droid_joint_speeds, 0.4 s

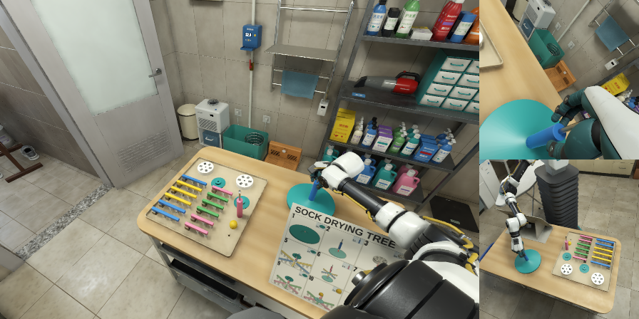R joints -7 57 83 41 -45 29, 406 -608 138, 0 0 -100, 90 -44 0, 25, tips 13 27 124, 23 67 125, 6 66 125, -10 43 56, -22 42 51. Torso joints 440. Base. Head -30 42. Camera 63 -49 790, 64 -37 -67, -50 -87 0

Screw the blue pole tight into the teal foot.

[0.28, 0.12, -0.38, 1.32, -0.13, -2.01, 0.73, 0.002, -0.003, 0.000, 0.000, 0.003, 0.000, 0.000, 0.002, 0.000, 0.001, -0.009, 0.009, 0.001, -0.006, 0.008, 0.000, 0.000, 0.000, 0.000, 0.00, 0.00]
